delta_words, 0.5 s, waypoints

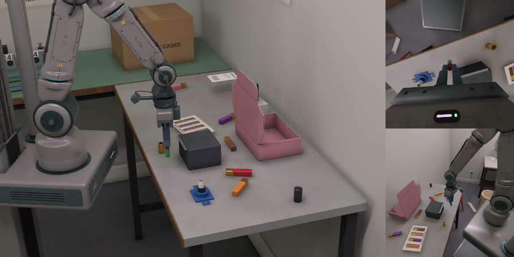R -110 825 1613, 0 100 -1, -3 1 100, 11. Base. Camera 941, -2 44 90, 100 4 0

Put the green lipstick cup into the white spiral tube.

R right 100 up 11 near 130 tipnear 1 cw 9 close 3 B500500500
